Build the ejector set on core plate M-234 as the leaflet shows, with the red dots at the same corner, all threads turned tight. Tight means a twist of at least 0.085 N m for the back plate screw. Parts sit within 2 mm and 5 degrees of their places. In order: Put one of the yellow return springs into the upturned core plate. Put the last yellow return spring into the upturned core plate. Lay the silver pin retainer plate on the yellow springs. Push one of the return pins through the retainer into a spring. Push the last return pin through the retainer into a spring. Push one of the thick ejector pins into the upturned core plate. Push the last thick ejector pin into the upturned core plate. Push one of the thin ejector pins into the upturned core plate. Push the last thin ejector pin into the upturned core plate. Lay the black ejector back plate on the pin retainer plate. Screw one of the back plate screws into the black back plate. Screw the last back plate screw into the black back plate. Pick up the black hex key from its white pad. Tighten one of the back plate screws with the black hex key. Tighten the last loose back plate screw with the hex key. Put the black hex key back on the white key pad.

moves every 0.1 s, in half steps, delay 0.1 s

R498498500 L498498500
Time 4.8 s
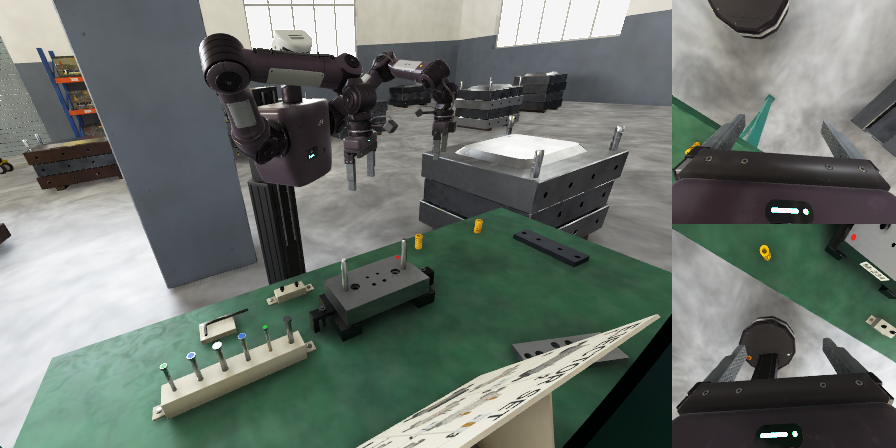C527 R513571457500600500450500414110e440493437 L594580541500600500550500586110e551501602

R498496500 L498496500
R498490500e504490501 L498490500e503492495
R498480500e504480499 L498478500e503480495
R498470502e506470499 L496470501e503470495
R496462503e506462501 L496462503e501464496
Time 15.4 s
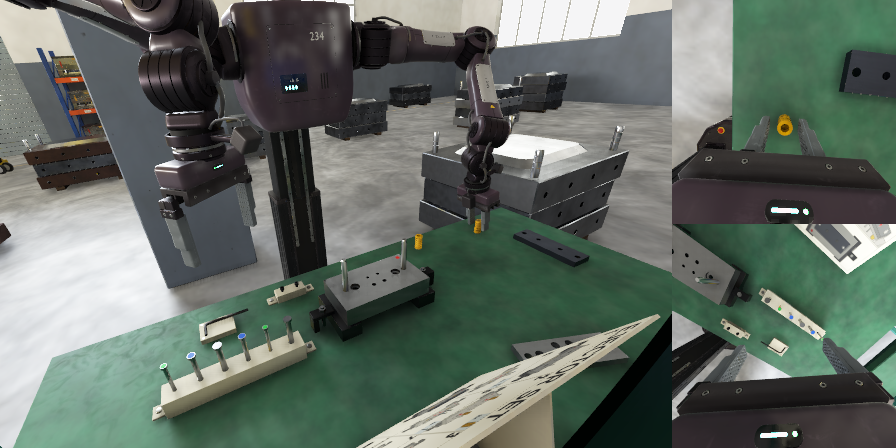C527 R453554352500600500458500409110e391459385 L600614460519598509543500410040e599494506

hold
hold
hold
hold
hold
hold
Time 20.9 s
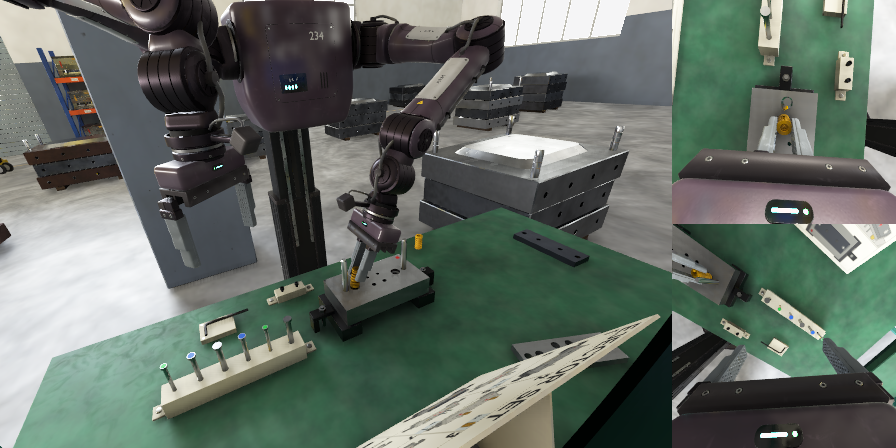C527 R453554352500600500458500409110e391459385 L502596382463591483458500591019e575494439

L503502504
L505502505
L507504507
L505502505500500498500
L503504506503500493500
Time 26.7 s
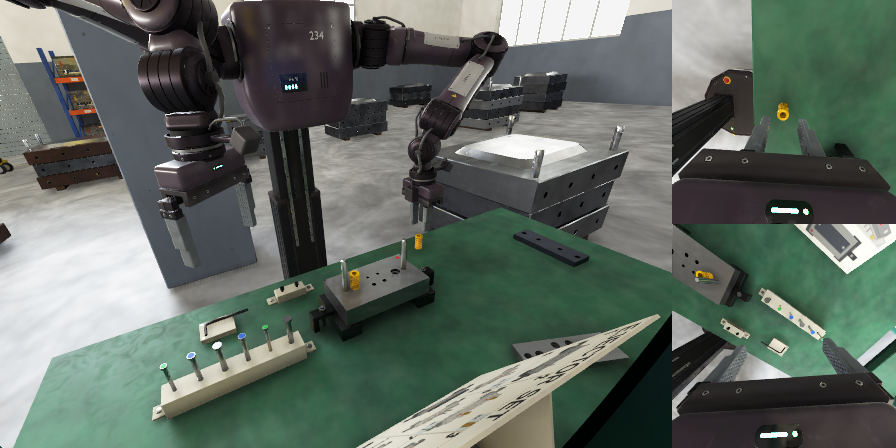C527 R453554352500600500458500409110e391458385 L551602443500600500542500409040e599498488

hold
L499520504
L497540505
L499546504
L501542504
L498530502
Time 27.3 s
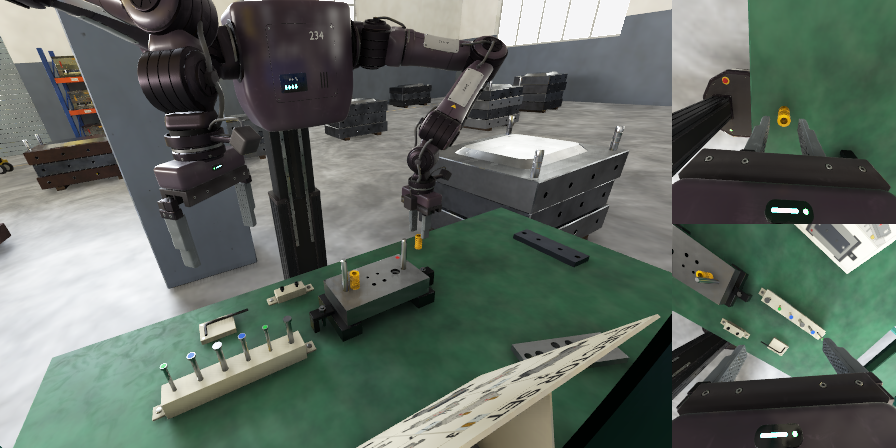C527 R453554352500600500458500409110e391458385 L551609443500600500542500409040e598501486

L498520502
hold
hold
hold
L500500500500500500460
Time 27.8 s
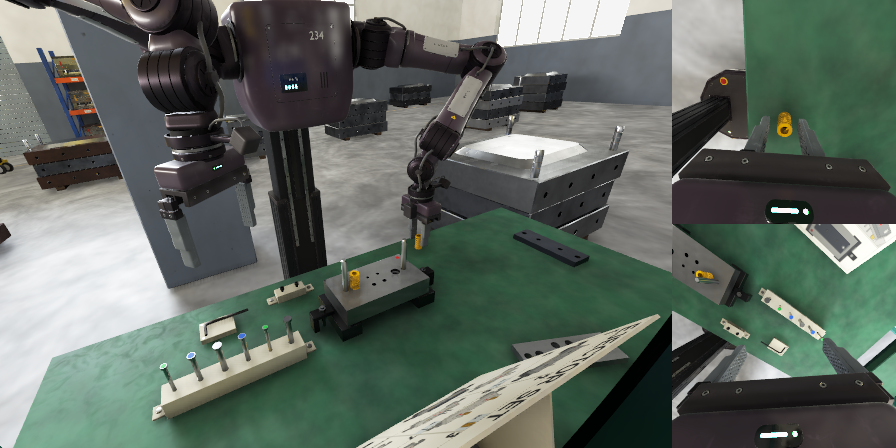C527 R453554352500600500458500409110e391458385 L551614443500600500542500409040e598504485

hold
hold
hold
hold
hold
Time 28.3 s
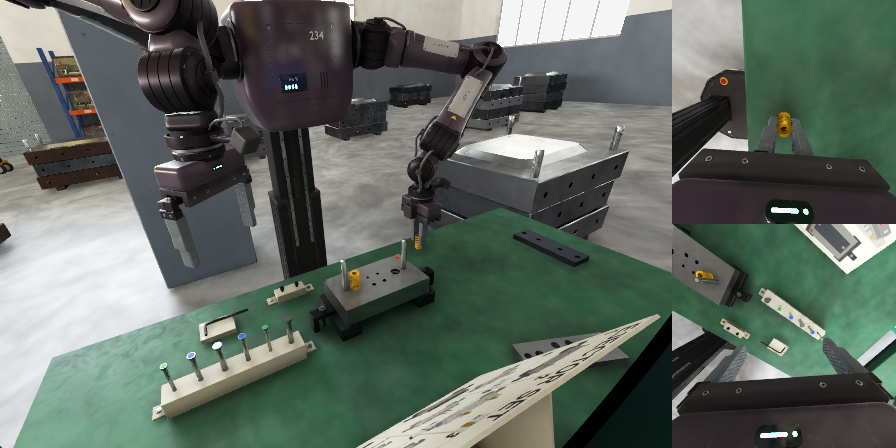C527 R453554352500600500458500409110e391458385 L551614443500600500542500409019e598504485

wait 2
L495474495
L491446485
L484426469e502472471
L473418454e499472451
L468416443e492474438
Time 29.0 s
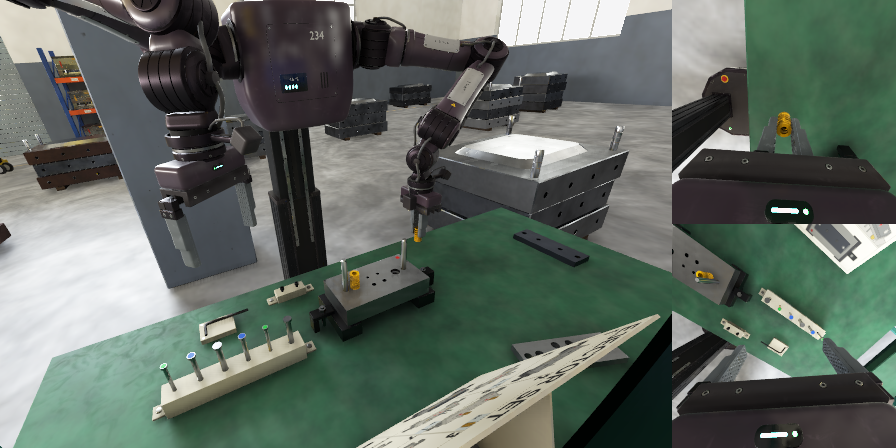C527 R453554352500600500458500409110e391459385 L549604439500600500542500409019e598500483

L468420441e487472433
L466422439500500500500e481448424
L465422438e476428421
L465424436e466412423
L465426436e460414432
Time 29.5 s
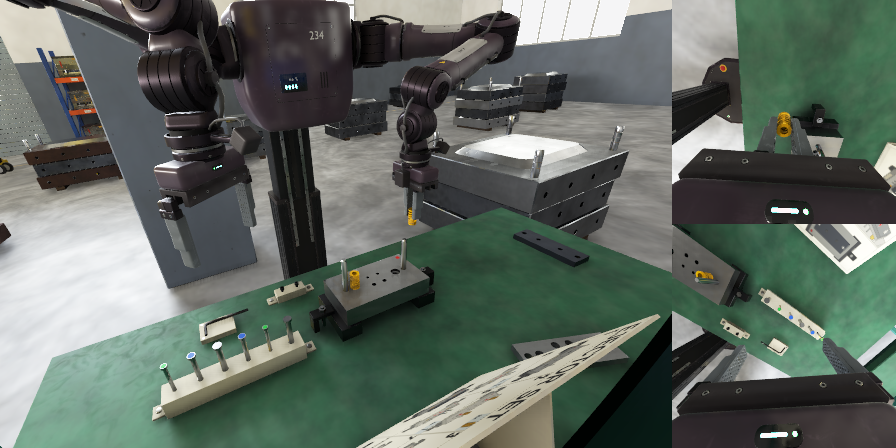C527 R453554352500600500458500409110e391458385 L540582422500600500542500409019e594488465

L464430432e453420440
L462438432e450438445
L465448436e454460452
L470466443e455468458
L474488450e456472462
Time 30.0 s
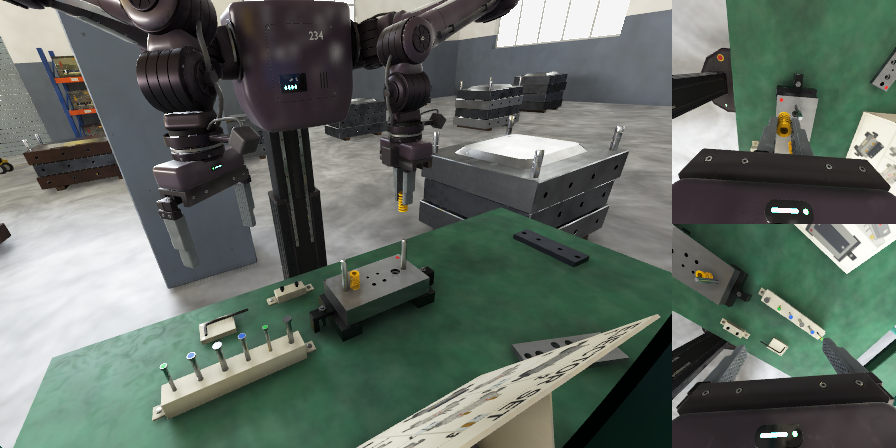C527 R453554352500600500458500409110e391459385 L530564403500600500542500409019e582468449

L477506458498498500500
L484528471
L490546482
L496560491
L500568498
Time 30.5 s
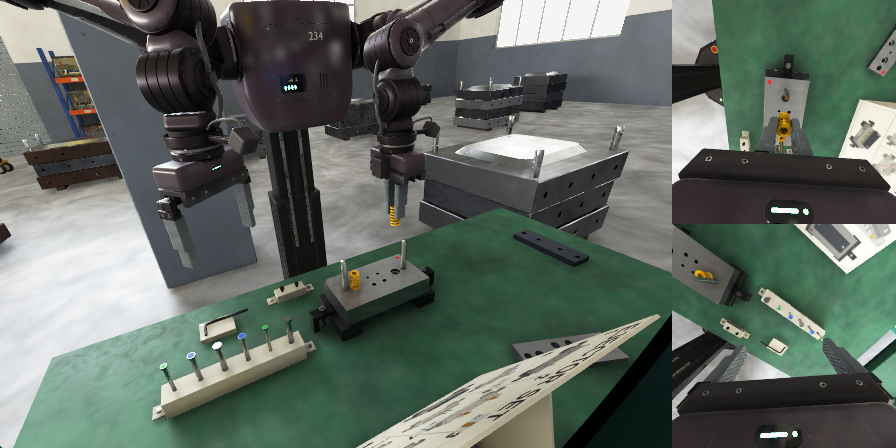C527 R453554352500600500458500409110e391459385 L524569393500600500543500410019e573468440

L500570502
L501568504
L501560504
L501550504
L501536504
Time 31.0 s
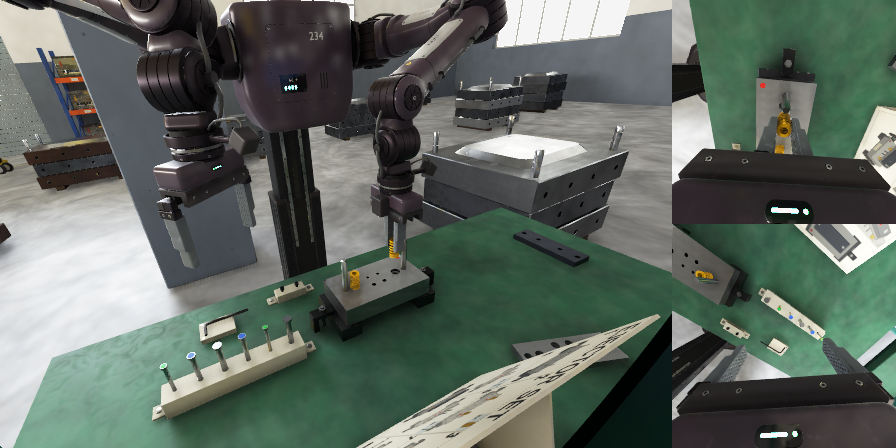C527 R453554352500600500458500409110e391459385 L524587392500600500543500410019e571480436

L500520502
L501508504
hold
hold
hold
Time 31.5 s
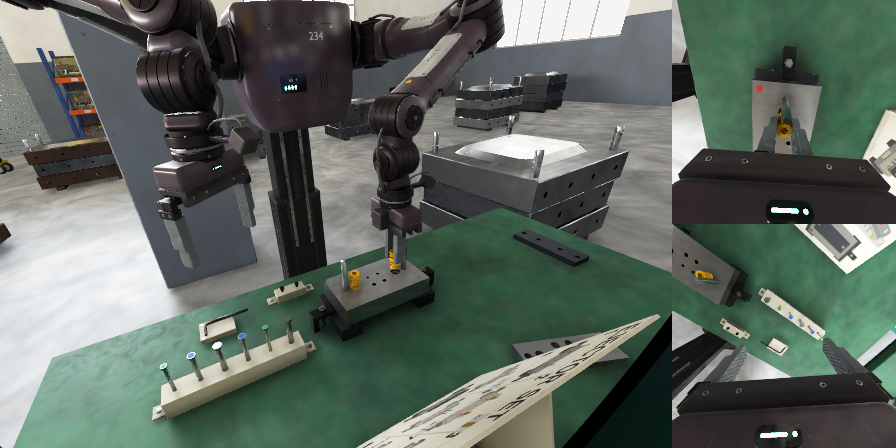C527 R453554352500600500458500409110e391459385 L524593392500600500543500410019e570484435

hold
hold
L503498504
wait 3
L503504504506500489500
L503510504510500478500
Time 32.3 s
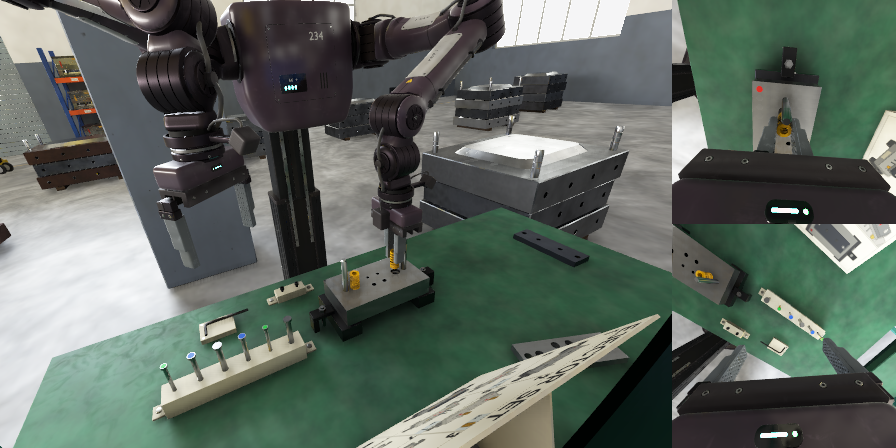C527 R453554352500600500458500409110e391459385 L524593392501600500543500410019e570483435

L500510502511500475500
L498510500512502477500
L498508502507500486500
L501508504501500496500
L503506504
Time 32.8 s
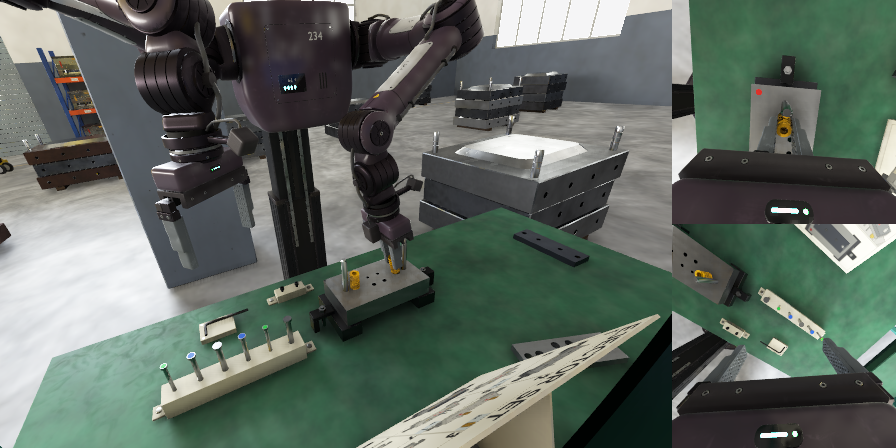C527 R452554352500600500458500409110e391459385 L524596392519598509543500410019e556486426

L498502502
L496500501
L496502499
L498502500
L498502502497500505500
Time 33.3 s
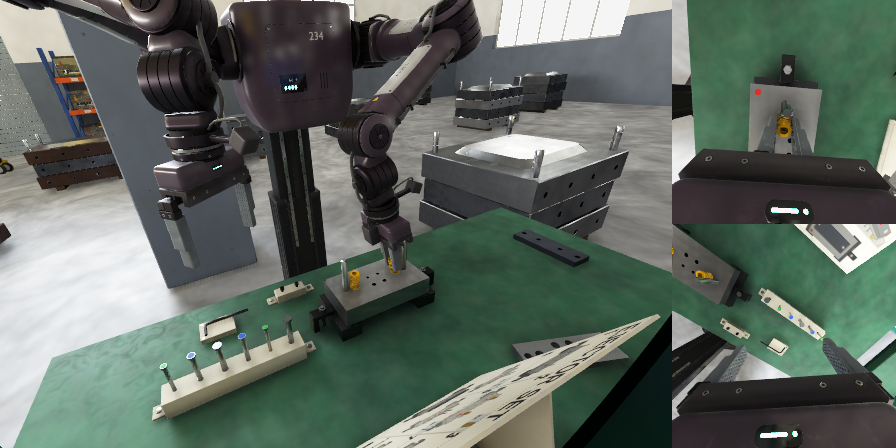C527 R453554352500600500458500409110e391459385 L524597392519598509543500410019e555487426

L500502502493500514500
L503502504488500523500
L505502503487500525500
L505500503490500520500
L503500504494500511500
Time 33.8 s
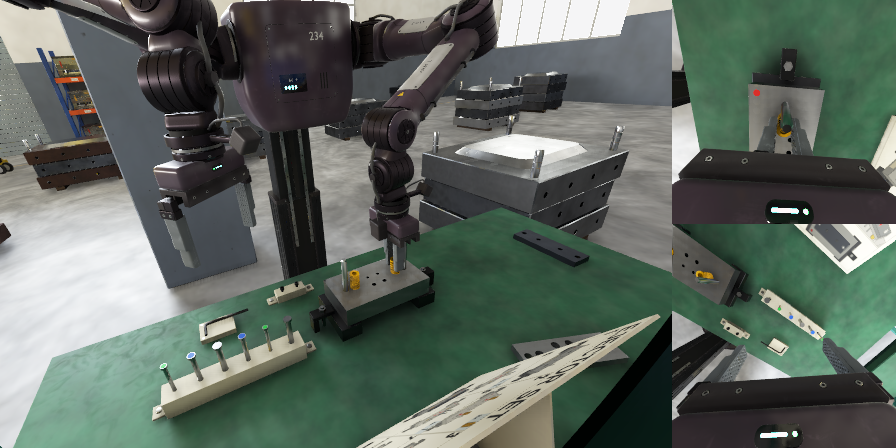C527 R453554352500600500458500409110e391459385 L524598392504600501543500410019e566487432

hold
hold
hold
L502498502500500500513
hold
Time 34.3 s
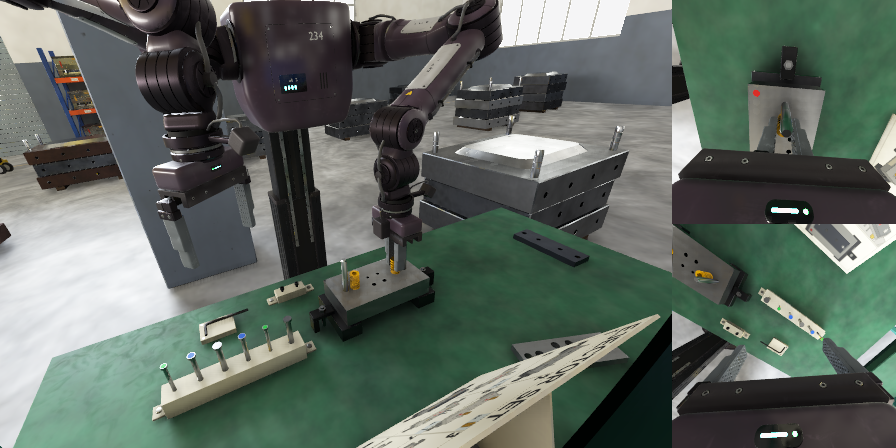C527 R453554352500600500458500409110e391459385 L524598392501600500543500410019e570487434

hold
L501500504
L501496504
L501476504e500480500
L500452502
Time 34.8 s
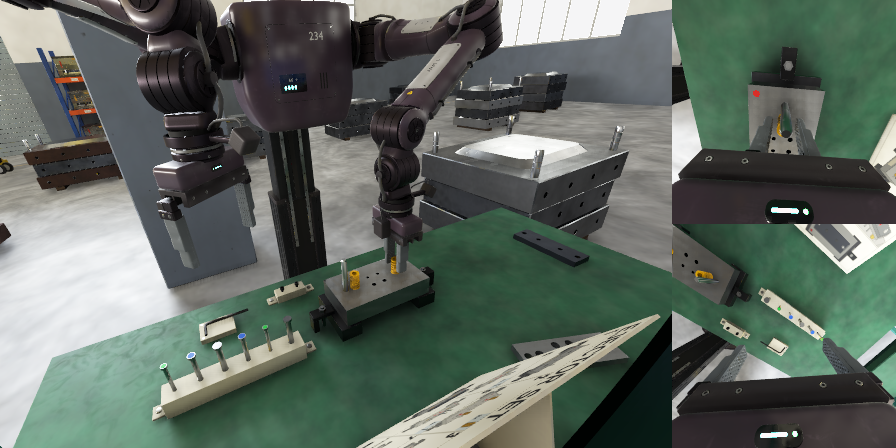C527 R453554352500600500458500409110e391459385 L525597392500600500543500409032e570487434

L500436502
L501432504
L503432506
L509434506
L522446510
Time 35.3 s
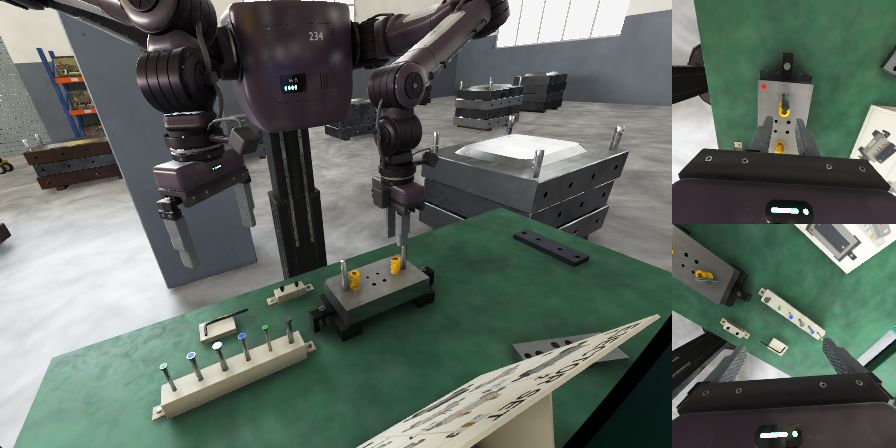C527 R453554352500600500458500409110e391459385 L525580392500600500543499409032e572477437

L538460515500500502540e524474528
L555476520500498502540e532480537
L571490527500498500540e537490544
L588502532500498500540e543498553
L598508534500496500538e544500559
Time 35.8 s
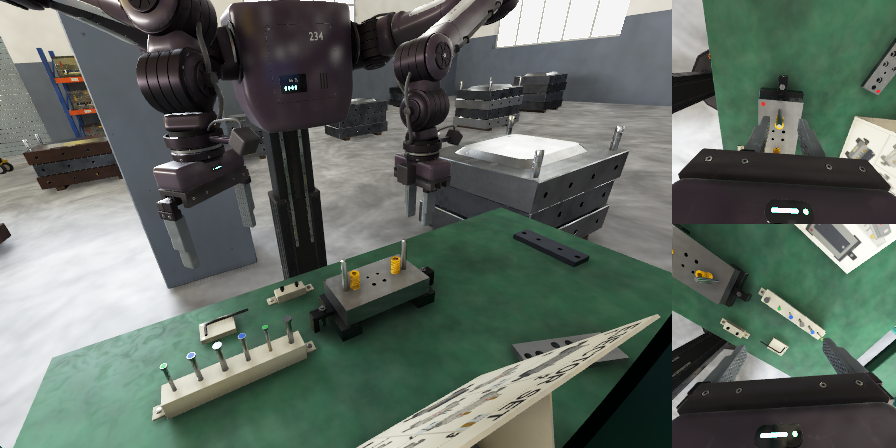C527 R453554352500600500458500409110e391459385 L539572397500600500543500410047e581470447

L601514537500496500500
L599520538500496500500
L599522536500496498500
L598524534500496498500
L596526534500494500500e524528550
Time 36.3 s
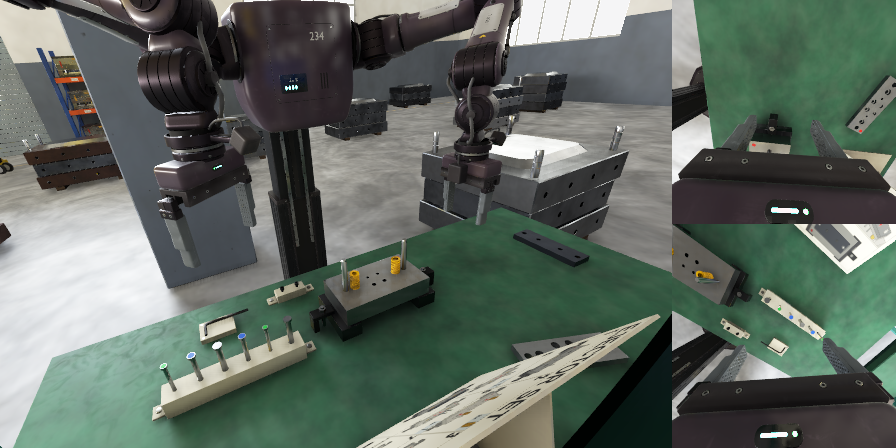C527 R453554352500600500458500409110e391459385 L567577406500600500547500412078e593472465

L596528534500494500500e522532549
L598528534500496500500e517532544
L597528536500496498500e511528537
L594530534500494498500e507526527
L594530532e507530523
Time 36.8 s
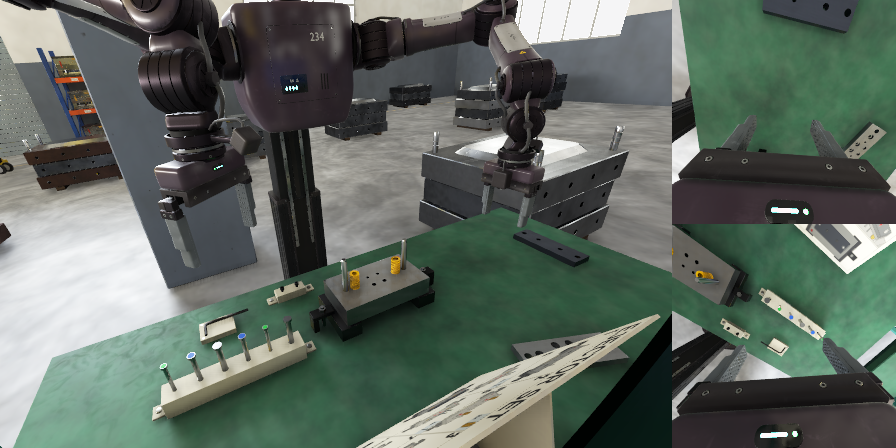C527 R453554352500600500458500409110e391459385 L594586415500600500551500414078e598480479

L594530532500496500500
L594534534500496500500
L594534532500496498500
L592534533500496498500
L592536531500496498500
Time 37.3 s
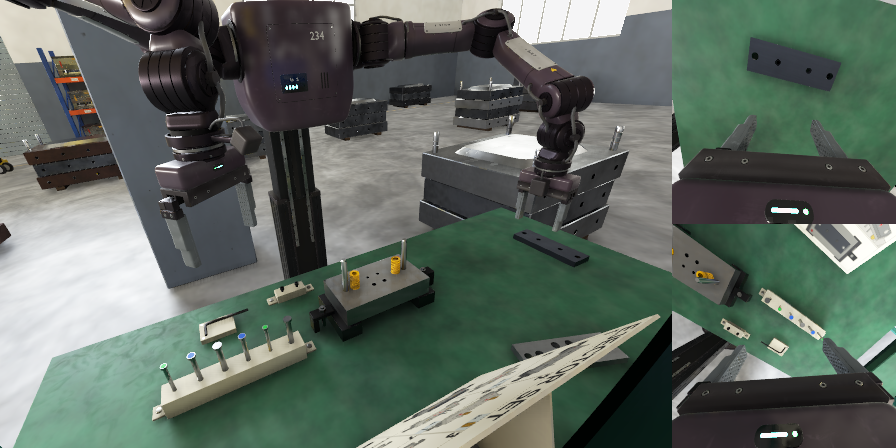C527 R453554352500600500458500409110e391459385 L621595423500600500554500416078e600486484

L588536532500496498500
L571532527
L549528519
L531520510
L516510507
